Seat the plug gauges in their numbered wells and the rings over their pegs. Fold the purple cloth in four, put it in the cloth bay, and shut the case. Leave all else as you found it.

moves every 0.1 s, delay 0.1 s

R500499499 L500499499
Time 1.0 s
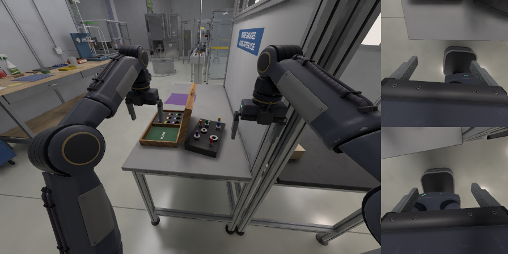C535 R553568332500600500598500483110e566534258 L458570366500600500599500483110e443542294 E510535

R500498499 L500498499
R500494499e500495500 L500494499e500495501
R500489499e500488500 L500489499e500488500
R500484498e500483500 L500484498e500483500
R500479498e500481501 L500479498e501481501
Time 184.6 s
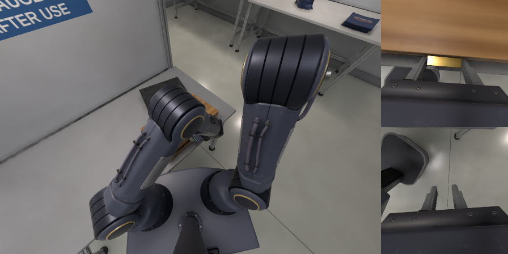C560 R575635338500600500565500576030e534528291 L510671336471590531573500569070e496551289 E491560

L500508498
L500507498
L499504498
L499502498
L499502498
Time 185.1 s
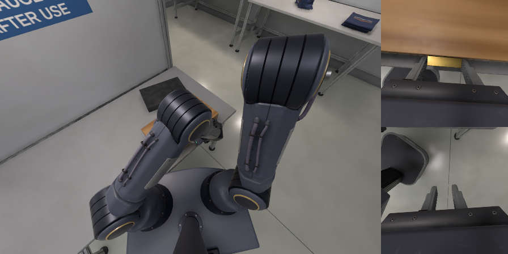C560 R575635338500600500566500576030e534528291 L510674336470590532573500568070e499554289 E491560

L499502498
L499502498
L499502498
L499502498
R499499499 L499502498
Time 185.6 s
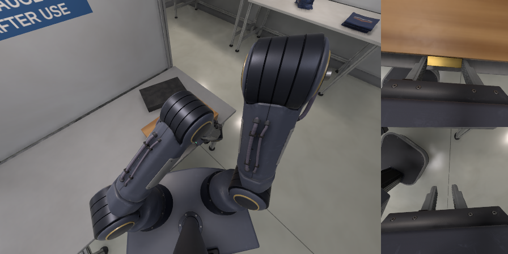C560 R575635338500600500565500576030e535528291 L510676336470590532573500568070e500555290 E491560

L499503498
hold
hold
L499499499500500500500
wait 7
L499499499500500500520
hold
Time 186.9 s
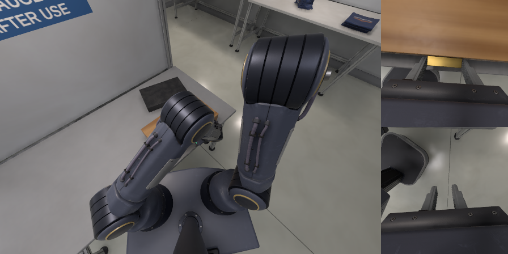C560 R575635338500600500565500576030e534528291 L510676336470590532573500568070e500555289 E491560

hold
hold
hold
hold
L500498499
L503494496
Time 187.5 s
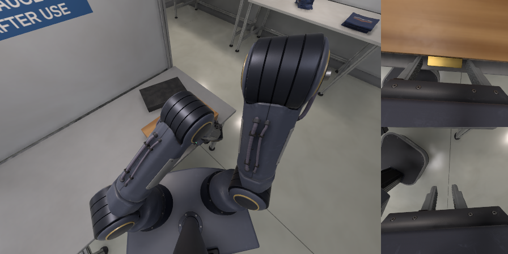C560 R576635338500600500565500576030e535528291 L510676336470590532573500568090e500555290 E491560

L506487492
L506476489499500499500
L504466488497500498500
L497460489495500496500
L489457490494499495500
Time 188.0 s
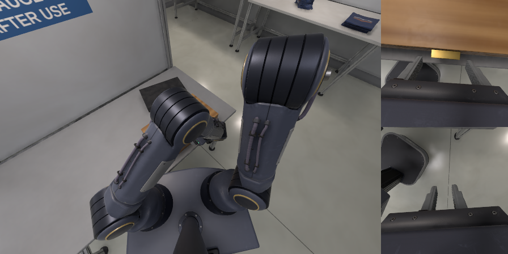C560 R576635338500600500566500576030e534528291 L513666332471591531573500568090e495548286 E491560

L485458491493499494500
L484458491493500493500
L484461492493500494500
L486466493494500495500
L490474495496500496500
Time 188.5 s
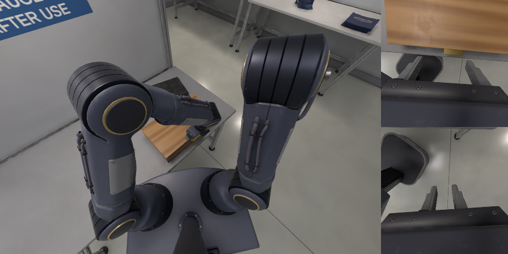C560 R576635338500600500565500576030e535528291 L505641327483597518573500568090e466532282 E491560

L493483496497500498500
L497493497498500499500
hold
hold
hold
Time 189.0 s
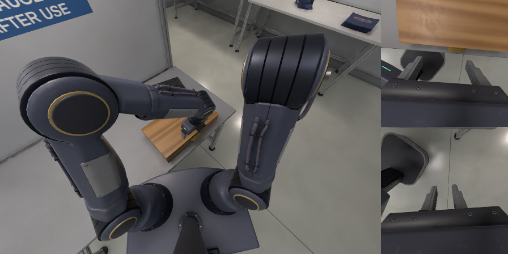C560 R576635338500600500566500576030e535528291 L503635326486598514573500568090e462530280 E491560

hold
L499499499
hold
hold
hold
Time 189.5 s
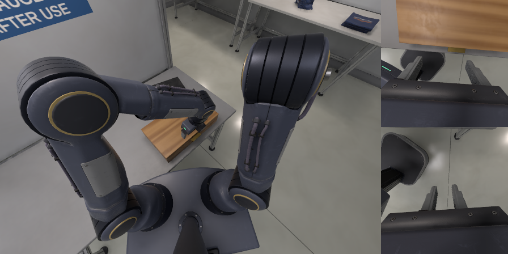C560 R576635338500600500565500576030e535528291 L503635326486598514573500568090e461530280 E491560

hold
hold
hold
hold
hold
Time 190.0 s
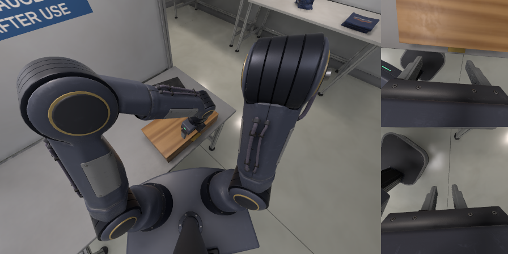C560 R576635338500600500565500576030e535528291 L503635326486598514573500568090e461530280 E491560

done
